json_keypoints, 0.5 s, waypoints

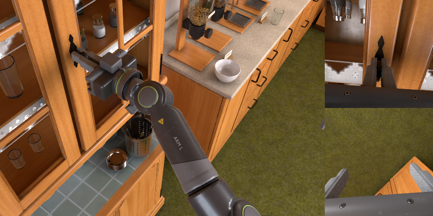R 640 -235 959, 0 0 -100, 0 100 0, 110. L 488 783 1585, 71 71 0, -71 71 -2, 7. Camera -98 720 2092, 62 -14 -77, -16 -99 5
{"right": {"points": [640.2, -235.0, 1079.2, 640.1, -300.2, 959.3, 640.0, -170.2, 959.1]}, "left": {"points": [402.8, 698.5, 1584.5, 478.3, 792.8, 1584.3, 497.2, 773.9, 1584.9]}}

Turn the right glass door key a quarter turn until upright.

{"right": {"points": [641.9, -232.8, 1078.6, 641.6, -298.1, 958.8, 641.6, -168.1, 958.5]}, "left": {"points": [407.2, 702.9, 1585.0, 472.8, 807.1, 1583.6, 511.5, 768.4, 1585.3]}}
